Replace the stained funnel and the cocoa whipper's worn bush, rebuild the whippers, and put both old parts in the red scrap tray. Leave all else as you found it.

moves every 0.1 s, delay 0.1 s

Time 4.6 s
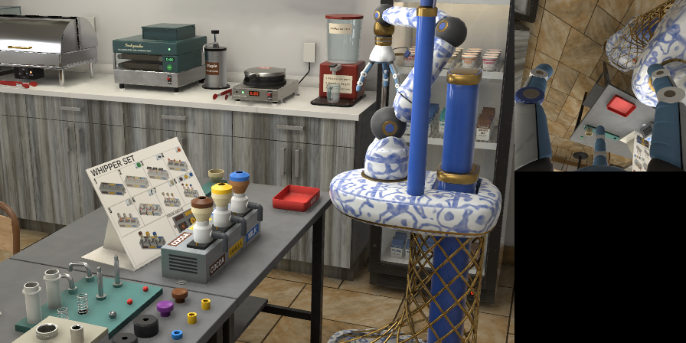C515 R608604896501600499465500406142t500418647i571541647m429541647e649549825

R484503482500502500500t500511500i490494500m510494500
R476505474500503500500t500509499i491495499m509495499
R469506466500504500500t500506500i491495500m509495500
R464507461500504501500t500505500i490495500m510495500
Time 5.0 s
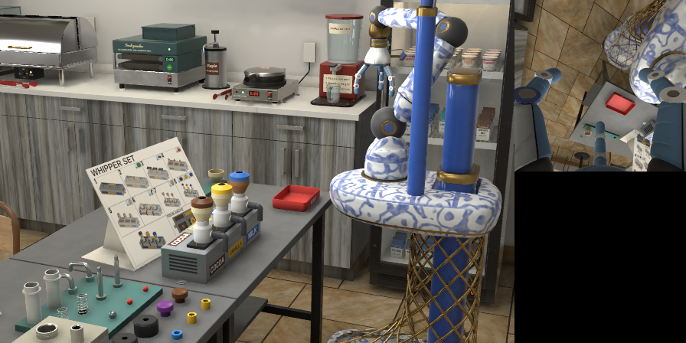C515 R602606889501600500462500407121t500431647i559534647m441534647e649549822

R462508458499505501500t500506500i490494500m510494500
R462508458499505501500t500507500i490494500m510494500
R461508458499504501500t500508500i490494500m510494500
R462508459499504501500t500508500i491495500m509495500
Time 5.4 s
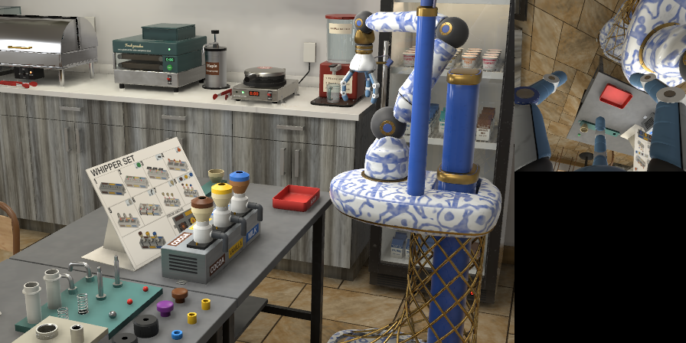C515 R587609872501600500456501410097t500439647i547527647m453527647e647549817

R462508459499505501500t500508500i496498500m504498500
R461508458498505501500t500508500i497498500m503498500
R462508458498504501500t500508500
R461508458499504502500t500502500i493496499m507496499
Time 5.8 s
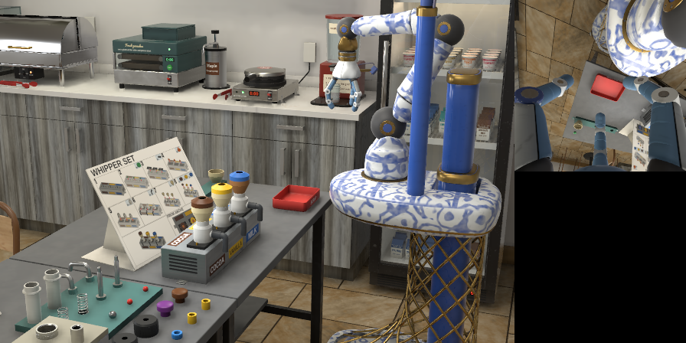C515 R572613854502600501450501413079t500449647i540523647m460523647e643546816

R461508457499504502500t500514498i479488495m521488495
R461508457498505501500t500501500i499499500m501499500
R461508458498505501500t500501500i506504501m494504501
R461508458499505501500
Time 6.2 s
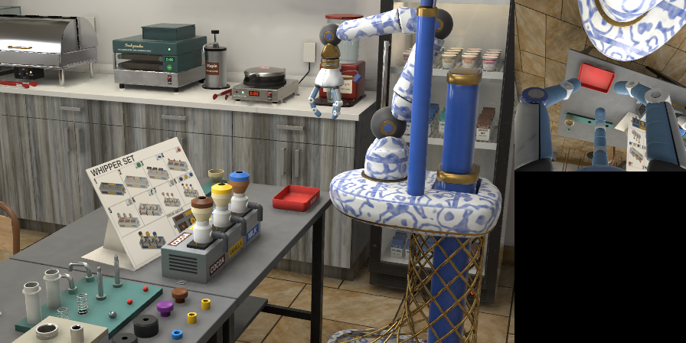C515 R556616837501600501444501417053t500460646i527516645m473516645e634542817

R461507457499504502500
R461508457499504502500
R461508458498504501500
R461507458498505501500i501500500m499500500
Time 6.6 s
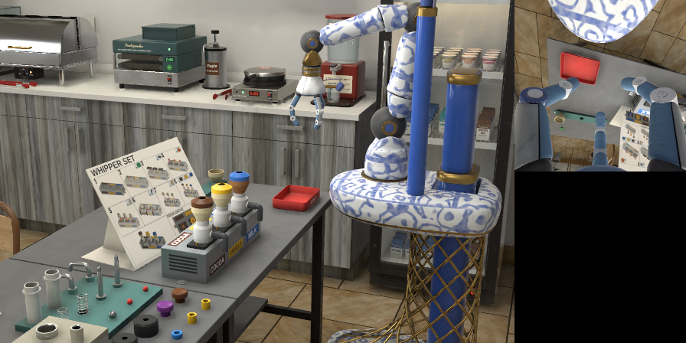C515 R540620819501600501439502421071t500456646i537522647m463522647e619538819

R461507457499505501500
R461508457499504502500
R461508458499504502500
R462507458499505501500
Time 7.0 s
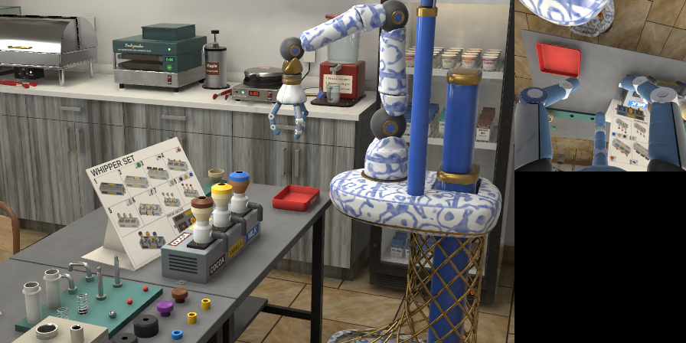C515 R524623801501600501434501425071t500456646i538522647m462522647e600536819

R462507458499505501500
R461508458498504501500
R461508457498504501500
R461508458499505501500
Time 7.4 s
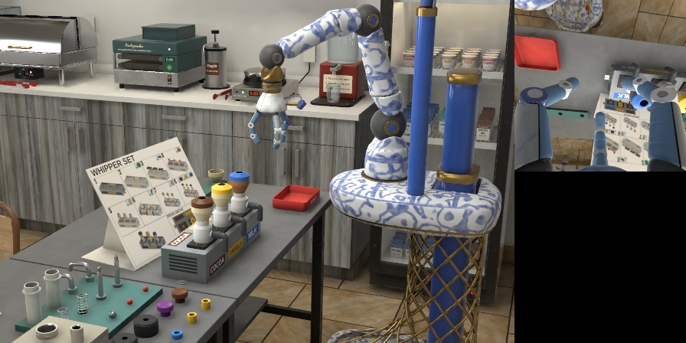C515 R509626784501600501429501430071t500456646i538522647m462522647e579540817

R462507459500505502500
R465507462499504502500
R471506468499503501500
R477505476499503501500
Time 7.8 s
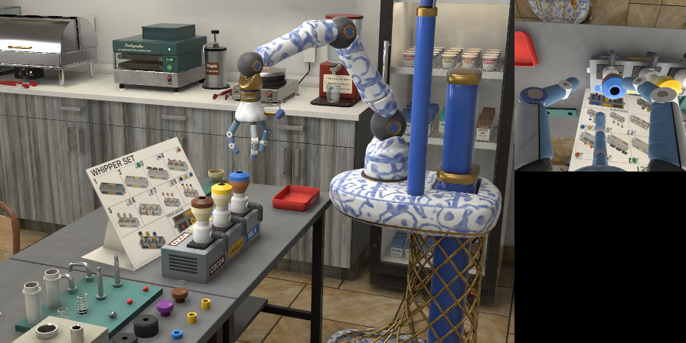C515 R494630767501600500424501435071t500456646i538522647m462522647e560549810

R484503483
R490502490
R495500496
hold
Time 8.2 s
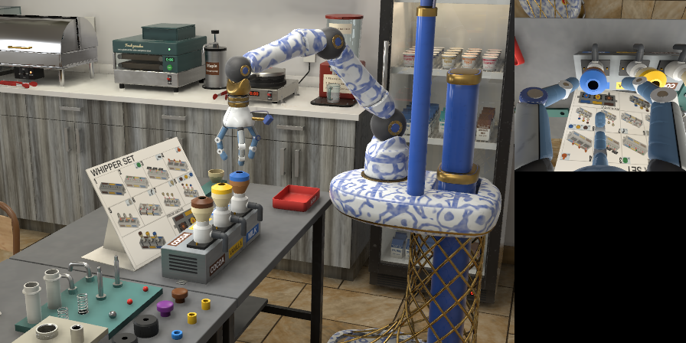C515 R487631759501600500423501437071t500456646i538522647m462522647e553555805

hold
hold
hold
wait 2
R501505502
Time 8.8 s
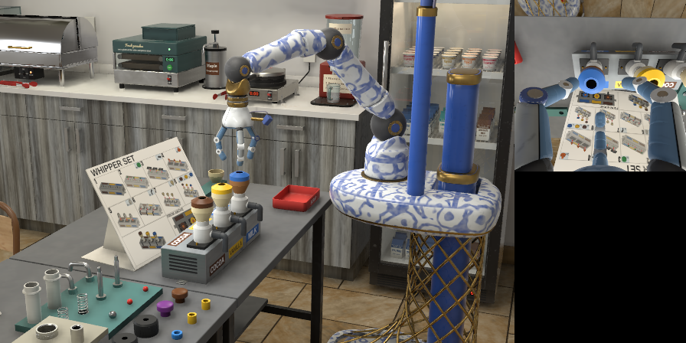C515 R486631759500600500423500437071t500456646i538522647m462522647e553555805

R501510506
R501516510501501500500
R502520512
R502522508
